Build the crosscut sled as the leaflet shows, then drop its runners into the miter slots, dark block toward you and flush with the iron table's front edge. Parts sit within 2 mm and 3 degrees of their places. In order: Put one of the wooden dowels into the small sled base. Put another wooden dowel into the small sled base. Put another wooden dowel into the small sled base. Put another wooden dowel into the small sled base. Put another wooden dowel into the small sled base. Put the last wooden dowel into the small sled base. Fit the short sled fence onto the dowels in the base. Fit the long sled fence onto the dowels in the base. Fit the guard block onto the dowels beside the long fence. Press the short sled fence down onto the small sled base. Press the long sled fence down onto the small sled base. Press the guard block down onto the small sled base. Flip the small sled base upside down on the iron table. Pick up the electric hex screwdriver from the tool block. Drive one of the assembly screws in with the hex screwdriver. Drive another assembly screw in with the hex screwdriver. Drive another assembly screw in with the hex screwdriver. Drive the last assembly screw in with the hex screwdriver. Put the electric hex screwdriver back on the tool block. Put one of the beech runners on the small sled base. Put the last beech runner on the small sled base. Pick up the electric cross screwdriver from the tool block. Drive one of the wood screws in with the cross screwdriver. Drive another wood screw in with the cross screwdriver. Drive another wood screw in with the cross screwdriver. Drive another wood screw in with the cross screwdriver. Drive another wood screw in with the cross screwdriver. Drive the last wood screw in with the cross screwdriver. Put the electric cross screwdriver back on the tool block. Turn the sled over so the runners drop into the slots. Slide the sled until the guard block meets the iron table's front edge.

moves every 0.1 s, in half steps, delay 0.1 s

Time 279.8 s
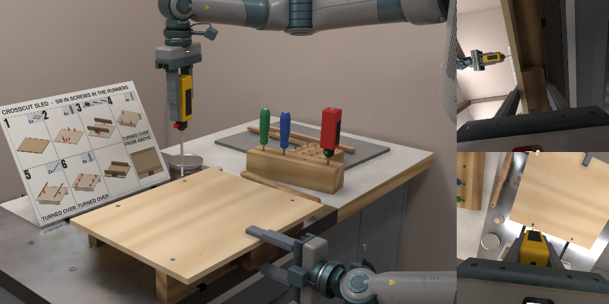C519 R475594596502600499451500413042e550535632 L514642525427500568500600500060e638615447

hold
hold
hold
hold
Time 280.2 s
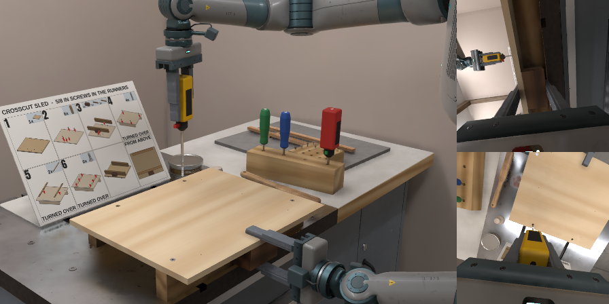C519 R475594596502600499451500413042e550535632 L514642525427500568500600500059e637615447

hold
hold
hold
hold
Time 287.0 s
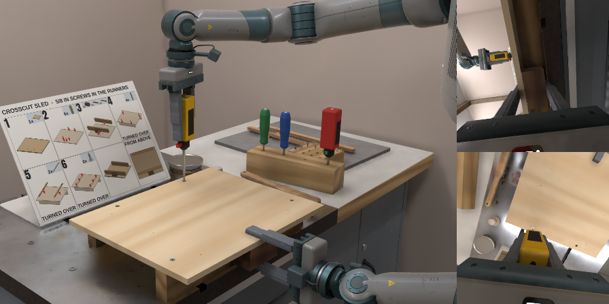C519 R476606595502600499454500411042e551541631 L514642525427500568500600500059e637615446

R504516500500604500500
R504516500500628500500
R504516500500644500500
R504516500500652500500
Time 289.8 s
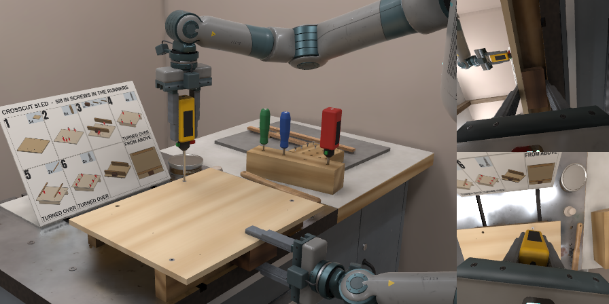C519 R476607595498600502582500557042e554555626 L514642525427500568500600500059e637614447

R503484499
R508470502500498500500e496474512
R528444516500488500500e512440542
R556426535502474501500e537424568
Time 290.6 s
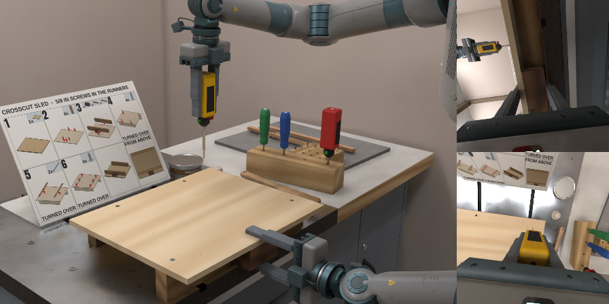C519 R491593605497600501564501577042e564542641 L514642525427500568500600500060e637614447

R622438582501442498500
R622438582501442498500
R622438582501442498500
R622436582501442498500
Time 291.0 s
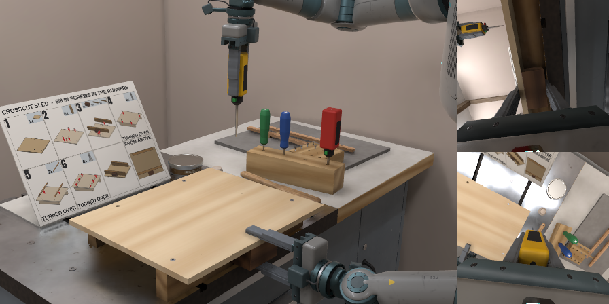C519 R511583620497600501534500594042e585534654 L514642525427500568500600500059e637614447

R622436582501442498500
R621438581500442500500
R614446575499444497500
R608456570499446497500
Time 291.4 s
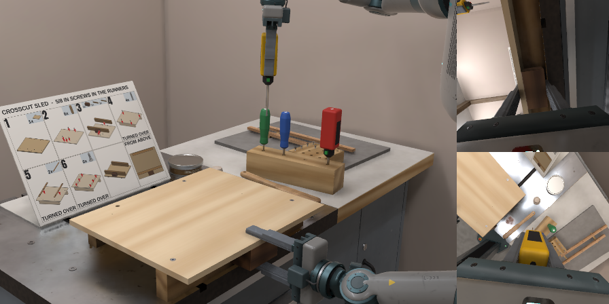C519 R532573635497600500500500600042e609525661 L514642525427500568500600500059e637614447

R608480570501450498500
R613506575500454500500
R611538574500454500500
R605560571500452500500
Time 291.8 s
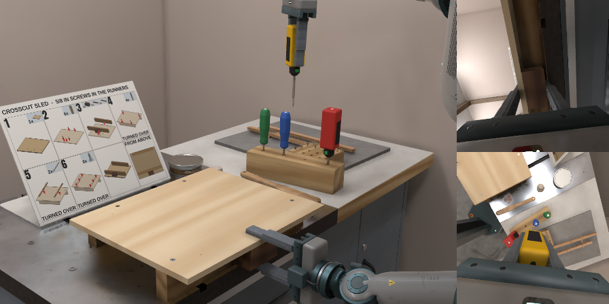C519 R550571648498600499470500595042e632515663 L514642525427500568500600500060e637614447

R601576566500450500500
R601584566502450501500
R603588567502450501500
R601586566502452501500
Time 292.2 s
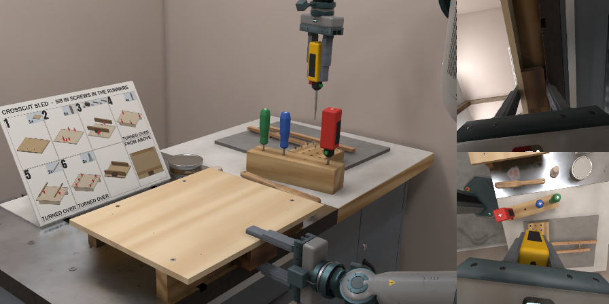C519 R568585660498600498443500582042e651504659 L514642525427500568500600500059e637614447

R586580557500460500500e542478483
R564572541500470500500
R536560522
R517548506503492499500
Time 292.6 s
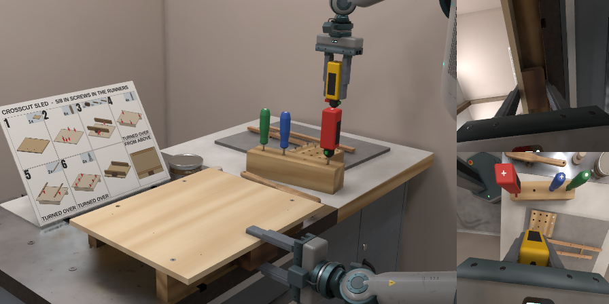C519 R581600670498600497426500567042e659499656 L514642525427500568500600500059e637614447

R503528499
R502512496
hold
hold
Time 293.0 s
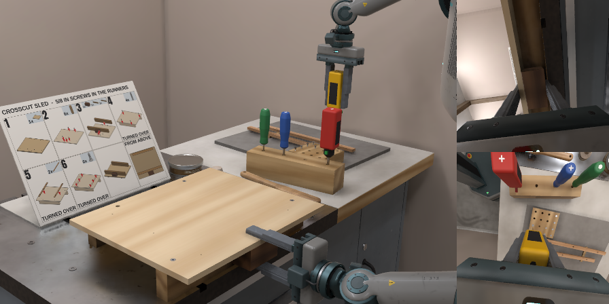C519 R582605671499600498425500566042e658500656 L514642525427500568500600500059e637614447

R502494496
hold
hold
hold
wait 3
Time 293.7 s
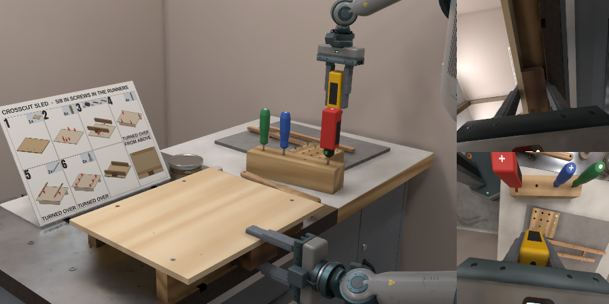C519 R582605670499600498425500566042e658500656 L514642525427500568500600500060e637614447

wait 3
R499506493
R495518488
R495524488
R496522494
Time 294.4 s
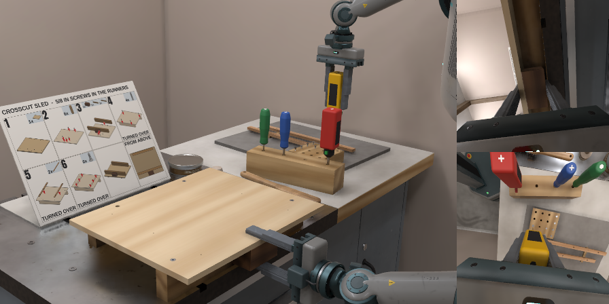C519 R582607670499600498425500566042e657500656 L514642525427500568500600500059e637614447

R500520496
R502518496
R503514495
hold
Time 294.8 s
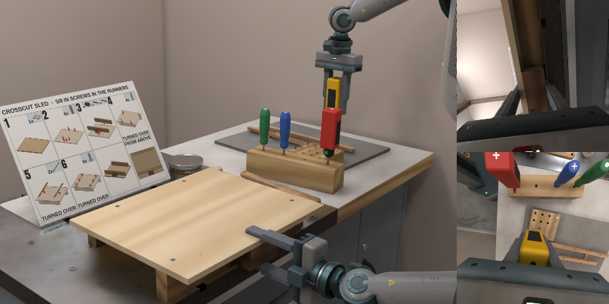C519 R581610669498600499425500566042e656501657 L514642525427500568500600500060e637614447

hold
hold
hold
hold
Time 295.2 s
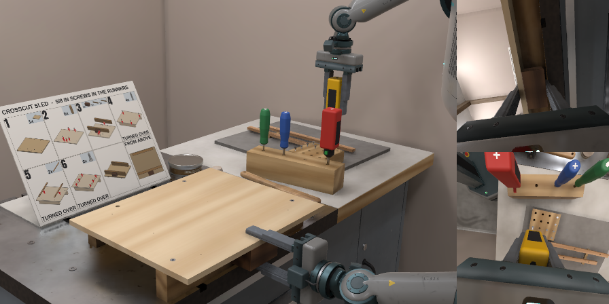C519 R581610669499600499425500566042e655501657 L514642525427500568500600500059e637614447

hold
hold
hold
hold
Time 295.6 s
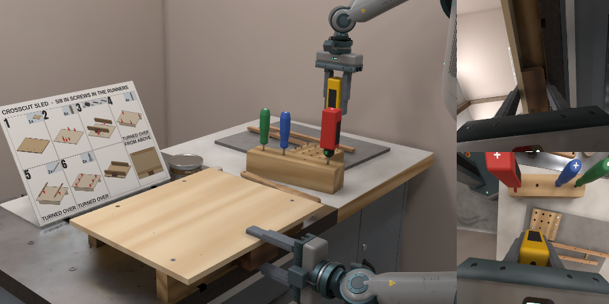C519 R582610669499600499425500566042e655502657 L514642525427500568500600500060e637614447

R499490497
R499466497
R499440497
R500426496
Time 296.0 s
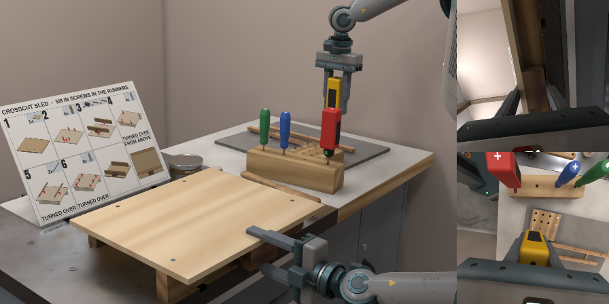C519 R581609669499600498425500566042e656501657 L514642525427500568500600500059e637615446

R501444494
R502470496
hold
hold
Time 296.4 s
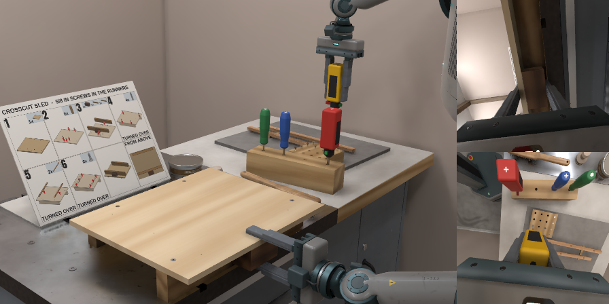C519 R581600669499600498425500566042e659498655 L514642525427500568500600500060e637614447

hold
hold
hold
hold
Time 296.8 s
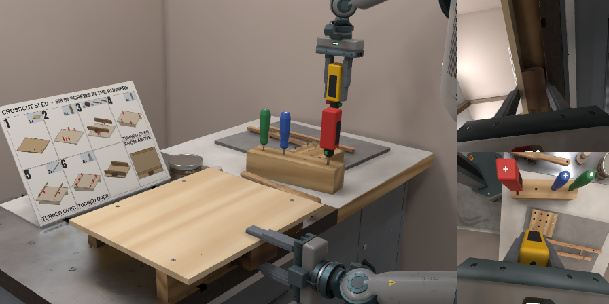C519 R581600669499600498425500566042e659498656 L514642525427500568500600500060e637614447

hold
R506498501
R511504505
R511520505
R506534501
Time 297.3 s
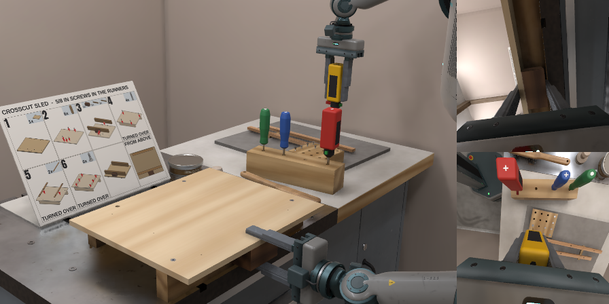C519 R582600670499600498425500566042e659498655 L514642525427500568500600500060e637614447

R503530499
hold
hold
hold
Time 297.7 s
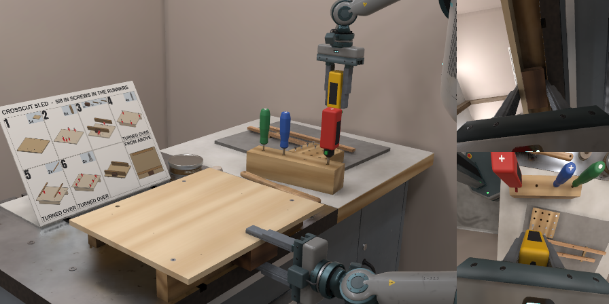C519 R582605671499600498425500566042e657499656 L514642525427500568500600500060e637614447

hold
hold
hold
hold
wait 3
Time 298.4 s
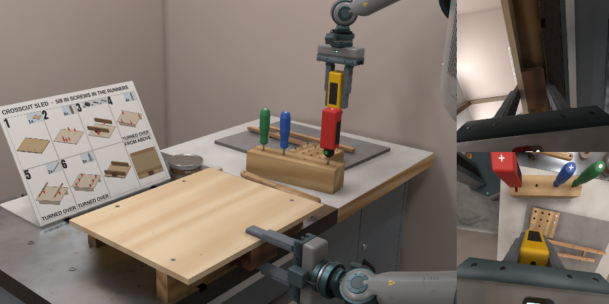C519 R582605671499600498425500566042e658499656 L514642525427500568500600500060e637614447

R497506492
R493516487500504500500
R493520487500516500500
R496512491500530500500
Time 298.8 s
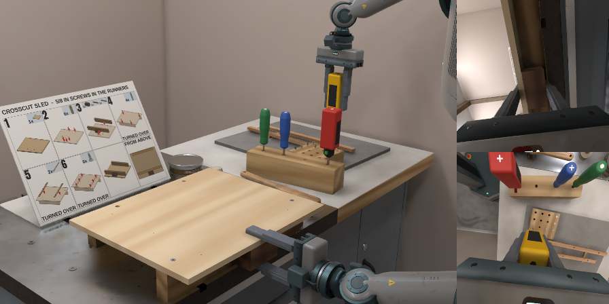C519 R582607670499600498426500567042e657500656 L514642525427500568500600500059e637614447

R500506496500538500500e502510501
R502502496500542500500
R502502496500542500500
R502502496500544500500
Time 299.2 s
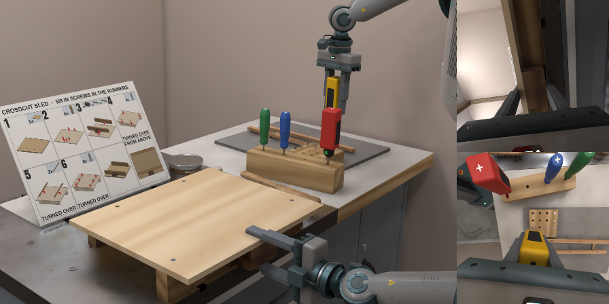C519 R581610669498600498443500582042e656501657 L514642525427500568500600500060e637614447

R502504496502544501500
R502504496502542501500
R501502498502536501500
R501502498500528500500
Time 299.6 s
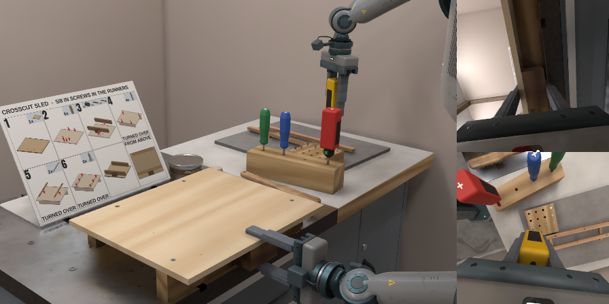C519 R581611669498600499466500594042e656502657 L514642525427500568500600500060e637614447

R501502498500504500500
R502502496500480500500
R504502497500464500500
R504502497500458500500
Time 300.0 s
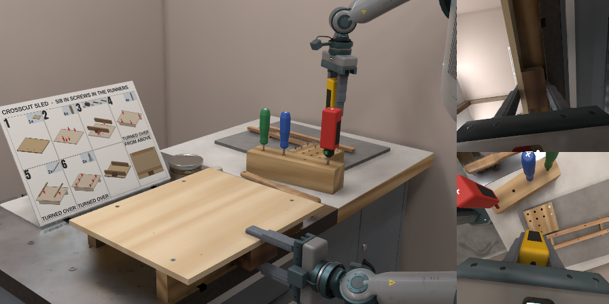C519 R581611669498600500466500594042e656501657 L514642525427500568500600500059e637614447

R503502499500456500500
R501502498500454500500
R501502498500454500500
R502502496500456500500
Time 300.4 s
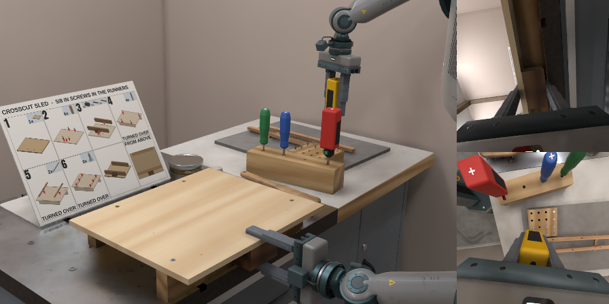C519 R581611669498600499443500582042e655501657 L514642525427500568500600500059e637614447

R502502496500456500500
R502502496500456500500
R502502496500456500500
R504502497500456500500
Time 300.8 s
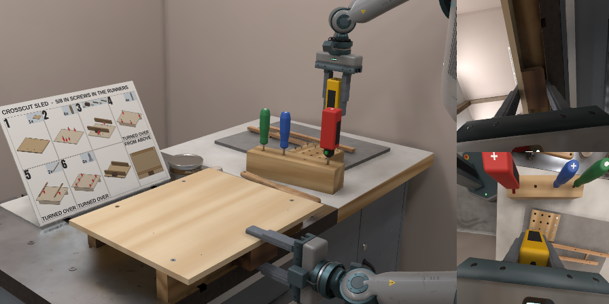C519 R581611669498600498424500565042e655501657 L514642525427500568500600500060e637614447

R501502498500456500500
R501502498500454500500
R501502498500454500500e499512502
R501502498500456500500
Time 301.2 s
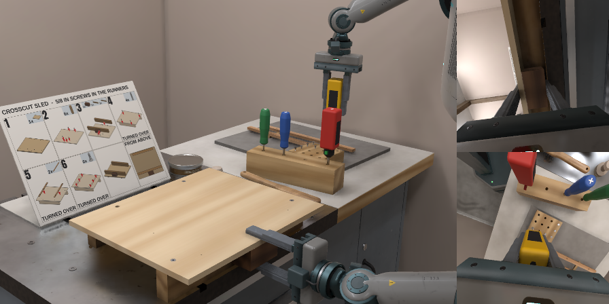C519 R581611669499600498409500542042e655501657 L514642525427500568500600500059e637614447

R501502498500462500500
R504502497500472500500
R502502496500496500500
R502502496500522500500
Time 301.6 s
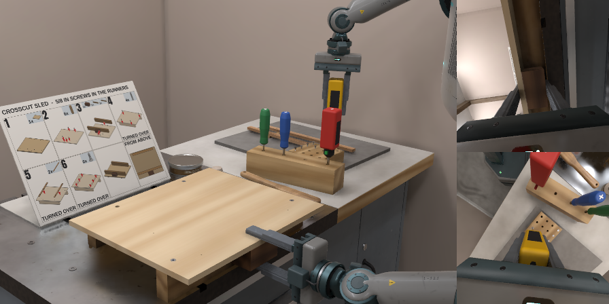C519 R581611669499600497403500523042e655502657 L514642525427500568500600500059e637614447

R502502496500540500500
R501502498500548500500
R501502498500550500500
R501502498500548500500
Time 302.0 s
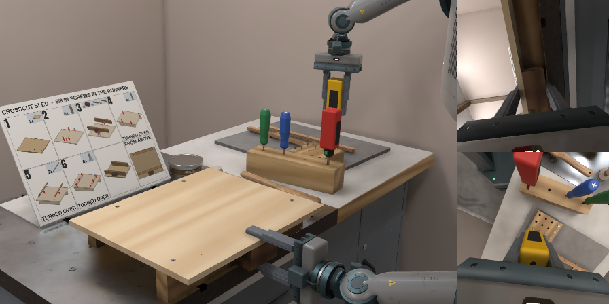C519 R581611669499600498410500543042e655502657 L514642525427500568500600500059e637614447

R501502498500542500500
R504502497500534500500
R504504497500522500500
R501508498
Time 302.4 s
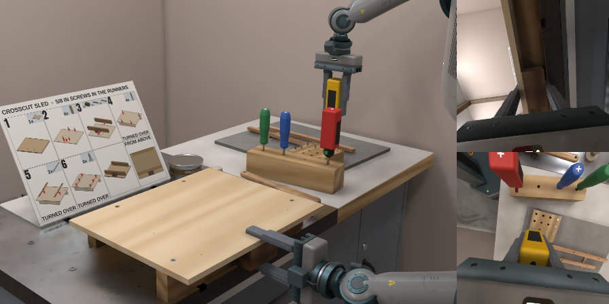C519 R581611669499600498423500564042e655502657 L514642525427500568500600500060e637614447

hold
R501508498
hold
hold
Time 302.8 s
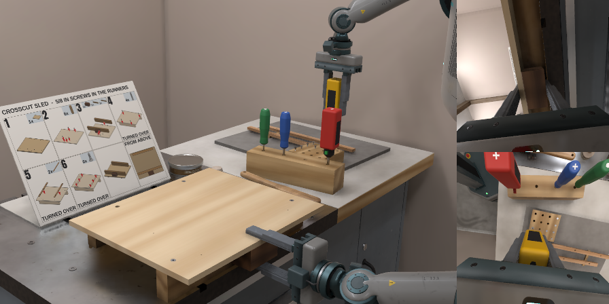C519 R581611669498600498425500566042e655502657 L514642525427500568500600500060e637614447

hold
hold
R501484498
R501460498
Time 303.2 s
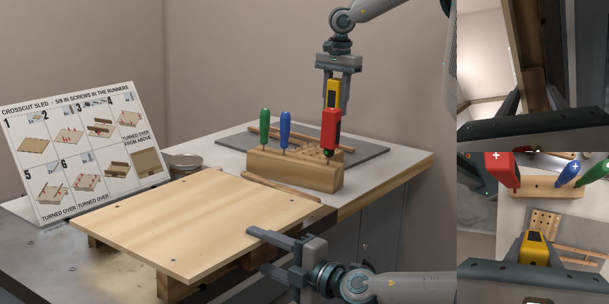C519 R581611669499600498425500566042e655502657 L514642525427500568500600500059e637614447

R501434498
R502426496
R501444494
R502470496
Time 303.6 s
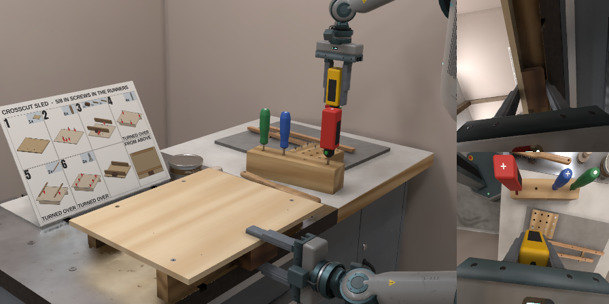C519 R581601669499600498425500566042e658499656 L514642525427500568500600500059e637614447

hold
hold
hold
hold
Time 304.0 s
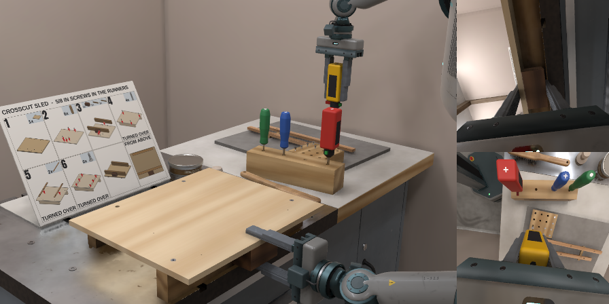C519 R581600669499600498425501566042e659498656 L514642525427500568500600500059e637614447

hold
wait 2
R500496496
hold
hold
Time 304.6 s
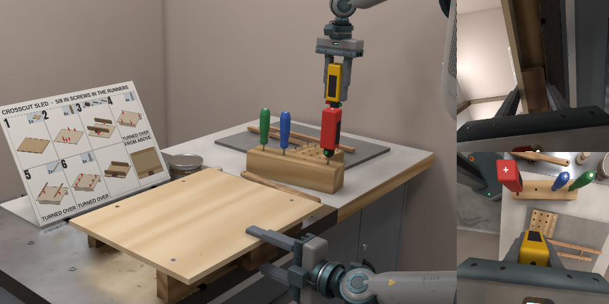C519 R581600669499600498425500566042e659498656 L514642525427500568500600500059e637614447

hold
hold
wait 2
R479452478e504508500
R454408459
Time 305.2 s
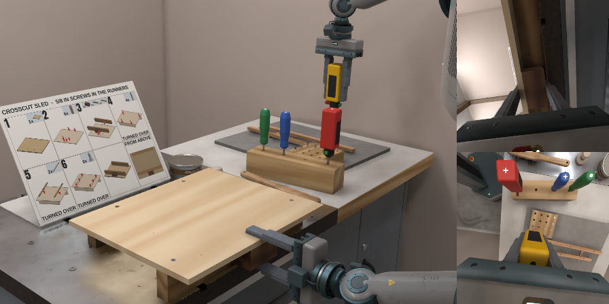C519 R581600669499600498425501566042e658498656 L514642525427500568500600500059e637614447

R426378438
R415378428
R411384424
R409386423
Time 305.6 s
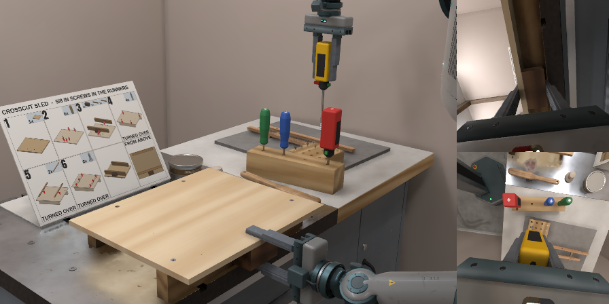C519 R569581659499600498425500566042e655501657 L514642525427500568500600500059e637614447

R407390422500498500500
R405398418500492500500
R396430412500484500500
R388466408500474500500
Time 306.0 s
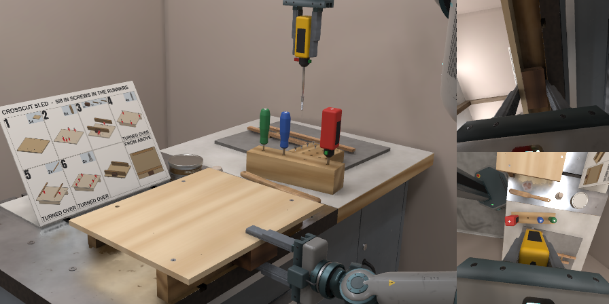C519 R552563646499600498423500564042e637511662 L514642525427500568500600500059e637614447

R388500408500460500500e345560496
R393514410500448500500e357548486
R394522408499442502500e365522479
R388526403499442502500e366508473 Le496502498
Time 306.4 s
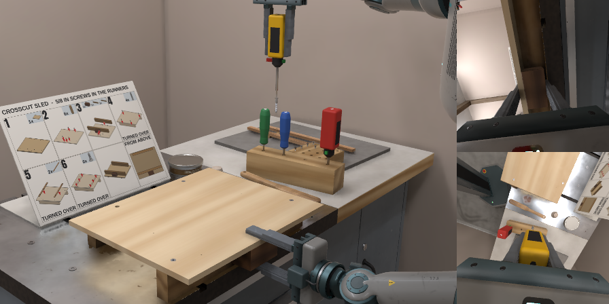C519 R533562631500600498410501543042e610523662 L514643525427500568500600500059e637614447

R380528400501442503500e365492466
R378528396501442503500e363494456
R378528396501442503500e365490448
R379528399499444502500e366500437
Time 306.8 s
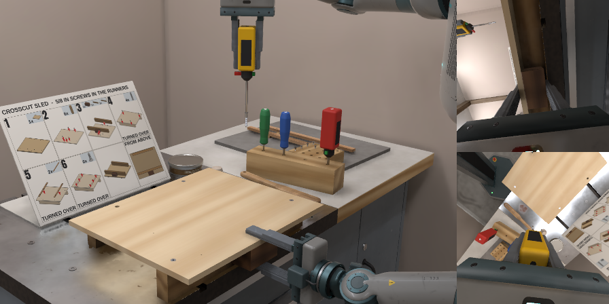C519 R512568614501600498400501509042e586523656 L514642525427500568500600500059e637615447

R379528399499444502500e369506427
R379530399499444502500e371514417
R379530399501442503500e376514408
R377530398501442503500e380510400
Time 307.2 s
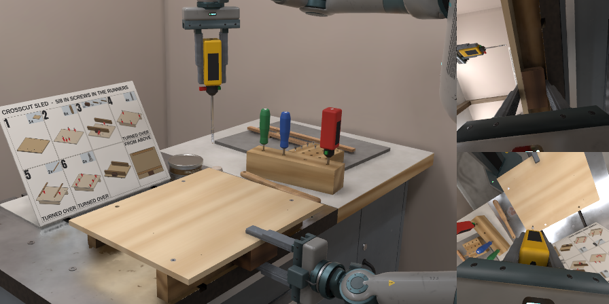C519 R490574597502600497403501476042e562524644 L514642525427500568500600500059e637614447

R377528398500442504500e388506394
R379530399498444504500
R379530399498444504500
R378528400501444503500
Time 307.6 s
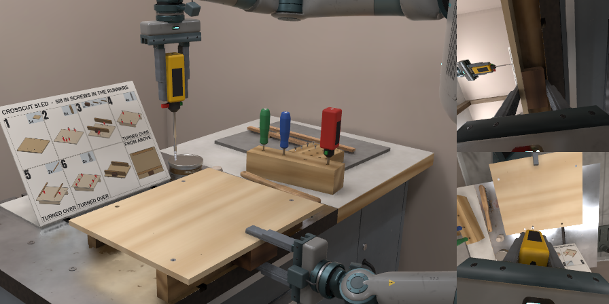C519 R469580579502600497417501444042e542525625 L514642525427500568500600500060e637614447

R378528400501444503500
R383528403501446503500
R402534419500454504500
R426536438500464504500
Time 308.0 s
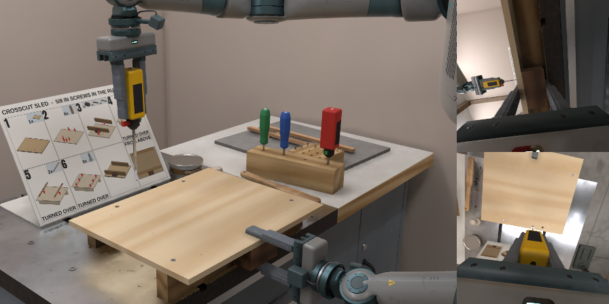C519 R448585562504600498440501420042e526524600 L514642525427500568500600500059e637614447

R457542465500478504500
R480544486
R496532498
hold
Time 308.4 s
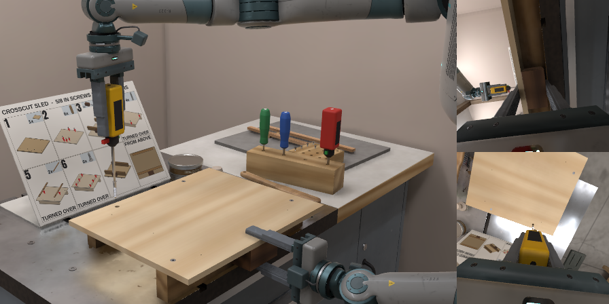C519 R440593556502600499451500413042e520525583 L514642525427500568500600500059e637614447

R504502500
hold
hold
hold
hold
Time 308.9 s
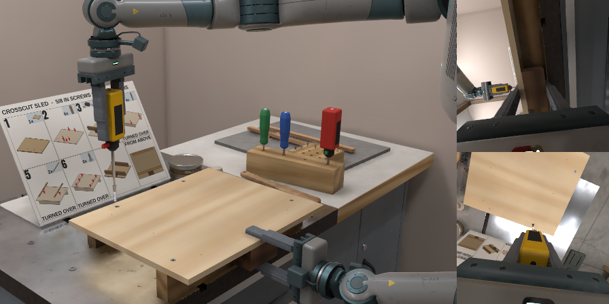C519 R440594556502600498451500413042e520526583 L514642525427500568500600500059e637614447

hold
R504494500
R506494501
hold
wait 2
